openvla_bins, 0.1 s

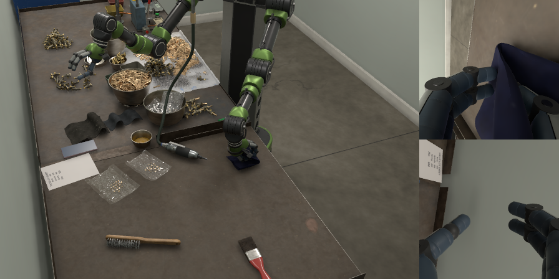R -544 -278 1771, -57 76 -32, -22 -51 -83, 45, tips 0 -32 145, 12 31 146, -12 31 146. L 189 62 1885, 60 28 75, -59 79 18, 0, tips 0 16 147, 12 0 140, -12 0 141. Camera 1286, 2 -77 -64

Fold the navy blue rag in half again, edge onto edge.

128 128 128 128 128 128 92 128 128 128 128 128 128 128 128 128 128 128 128 128 128 128 0 128 128 128 128 128 128 128 128 128
